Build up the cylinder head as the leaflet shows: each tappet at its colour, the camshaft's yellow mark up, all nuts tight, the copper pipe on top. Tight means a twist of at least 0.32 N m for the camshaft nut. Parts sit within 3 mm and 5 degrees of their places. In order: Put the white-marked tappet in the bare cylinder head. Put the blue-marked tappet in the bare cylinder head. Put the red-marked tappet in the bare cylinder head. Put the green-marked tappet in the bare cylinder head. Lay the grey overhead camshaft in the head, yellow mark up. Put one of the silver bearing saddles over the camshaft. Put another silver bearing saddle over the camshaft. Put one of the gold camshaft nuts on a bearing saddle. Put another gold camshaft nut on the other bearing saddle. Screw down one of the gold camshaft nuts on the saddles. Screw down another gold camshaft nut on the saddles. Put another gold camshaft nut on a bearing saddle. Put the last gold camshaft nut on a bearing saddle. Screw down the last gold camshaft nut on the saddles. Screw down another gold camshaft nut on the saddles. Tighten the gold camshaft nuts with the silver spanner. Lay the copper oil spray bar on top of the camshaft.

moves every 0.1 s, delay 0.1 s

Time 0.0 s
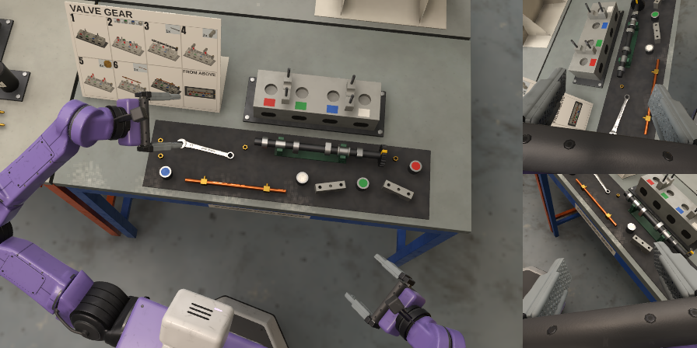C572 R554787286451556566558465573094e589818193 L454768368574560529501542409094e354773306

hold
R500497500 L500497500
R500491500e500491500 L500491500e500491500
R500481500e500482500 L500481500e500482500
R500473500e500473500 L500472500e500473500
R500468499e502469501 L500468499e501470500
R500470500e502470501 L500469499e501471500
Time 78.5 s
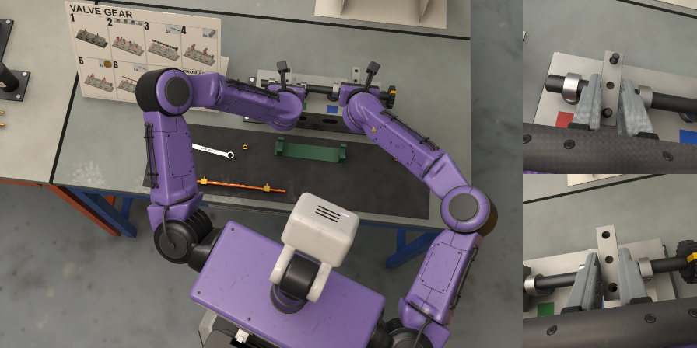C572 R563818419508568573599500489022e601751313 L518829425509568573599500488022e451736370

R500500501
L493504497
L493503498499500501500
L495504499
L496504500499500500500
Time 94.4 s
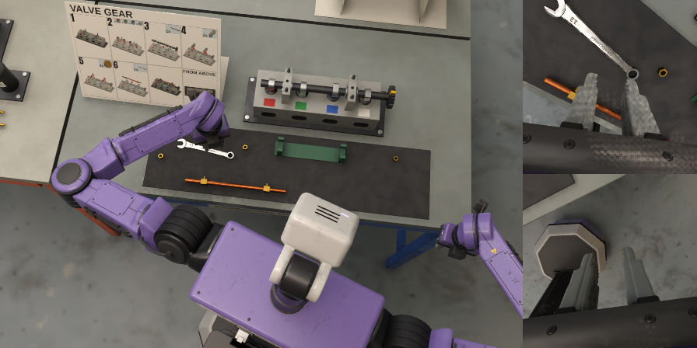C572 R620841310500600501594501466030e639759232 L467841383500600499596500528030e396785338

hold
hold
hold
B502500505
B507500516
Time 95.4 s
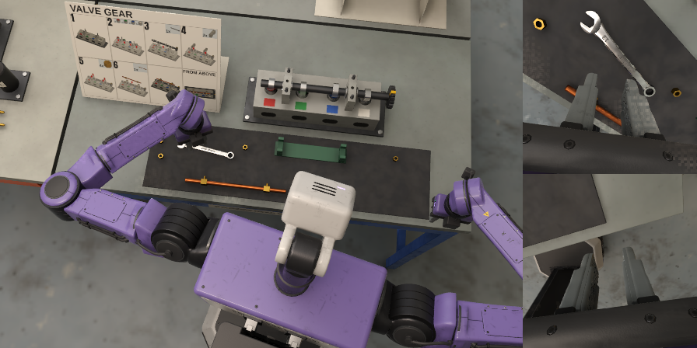C572 R615841339500600500599500483030e646758267 L450841384500600500590501544030e389786327

R499499500 B533502576
B531502572
B527502563
B522501549
B515501533
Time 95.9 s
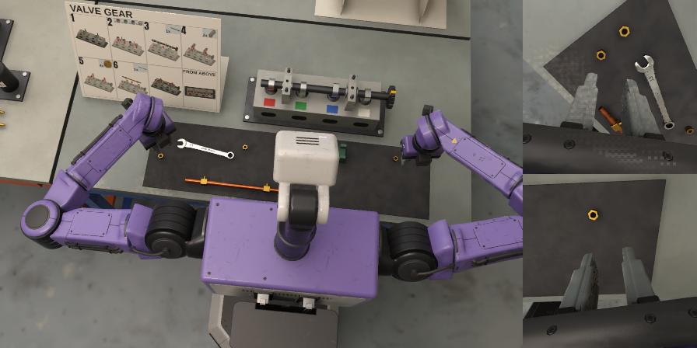C572 R599841376501600500600499506030e646758312 L428842382500600499577500563030e382786312

L501499498 B507500516
R501500497 L502498499
R502499497
L501499500
hold
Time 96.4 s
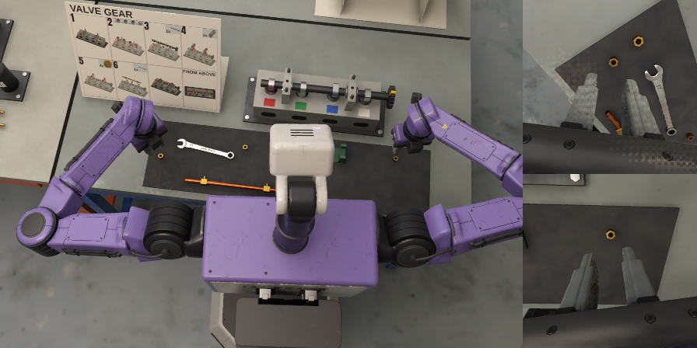C572 R597841379500600500600500509030e646759317 L426841381500600499576500566030e381785310

hold
hold
R500500499
hold
hold
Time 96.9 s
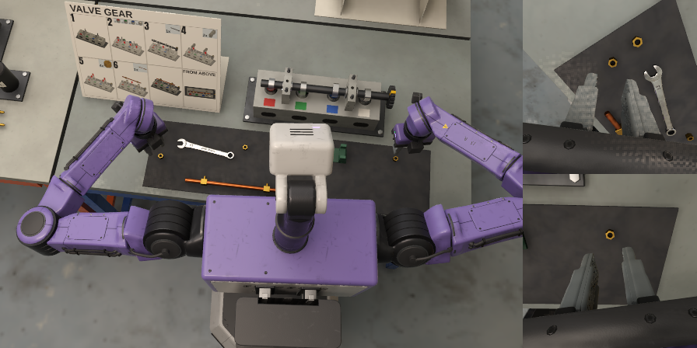C572 R597841379501600500600499509030e646759317 L426842381500600499576500565030e381785311

hold
R500514501 L499499508500510500500e497481510
R500528502 L499500516500521500500e495458522
R501536502 L498512527500535500500e498428542
R501534503500499501500 L499528534500543500500
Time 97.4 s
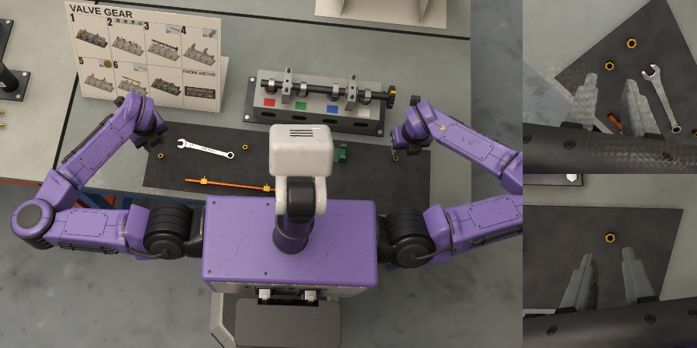C572 R597848379501600500600499509030e645758321 L426842385499600499587501549030e380773317

R500522502 L501535531501538499500
L502533522501527499500
L501521510501513499500
L500510503501506499500
hold
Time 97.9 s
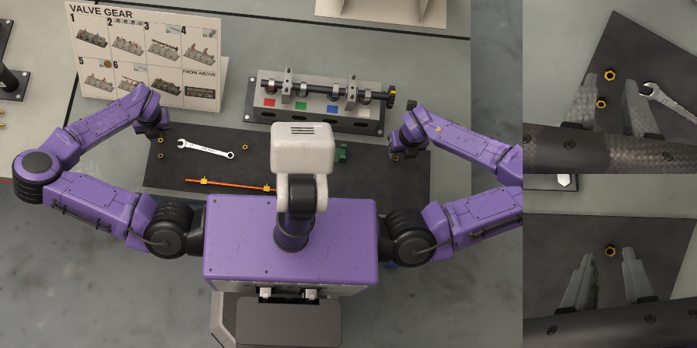C572 R597854380500600500600500510030e644758324 L426854394500600499599500513030e385758333

hold
hold
hold
hold
L499500499
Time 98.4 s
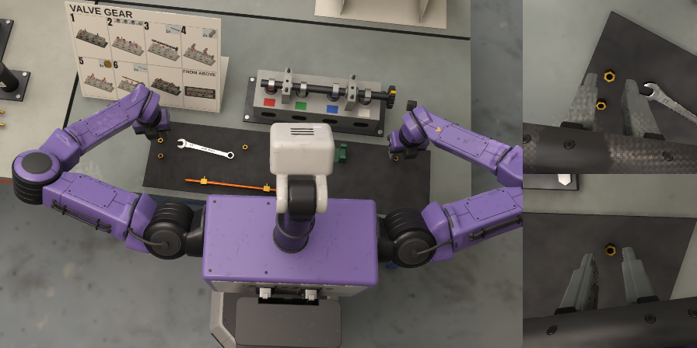C572 R597854380500600500600500510030e644758324 L426854394500600500599500513030e385758333

hold
L499500500
hold
hold
R501511500500501500500 L500510500
R501520500 L500520500
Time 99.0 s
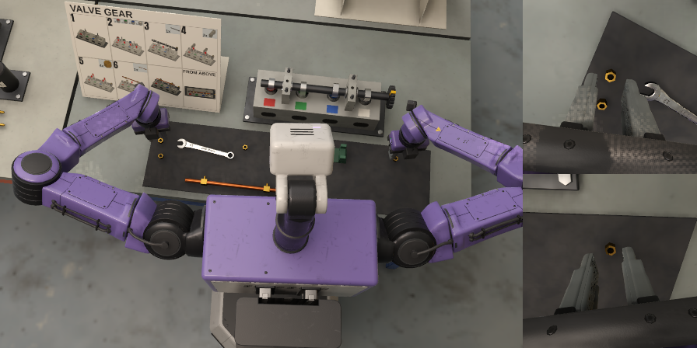C572 R597855380500600500600500509030e644758324 L426855394500600500599500513030e385759333

R501526500 L500525500
R501522501 L500522501
R500514500 L500513500
R500506500501500500500
R500501499
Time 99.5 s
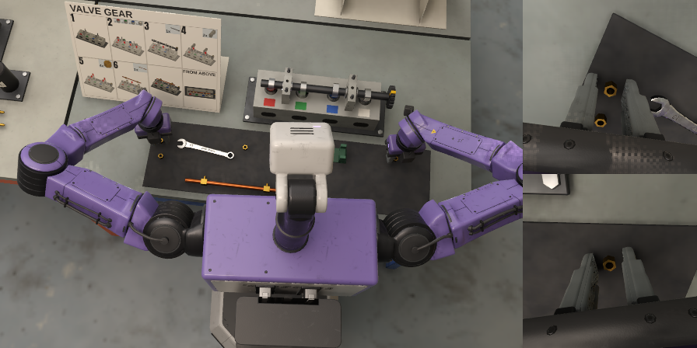C572 R597863380500600500600500509030e643759329 L426862394500600500599500513030e387759337

R500499499501500500491 L500500499500500500491
R500500500
L500501501
hold
hold
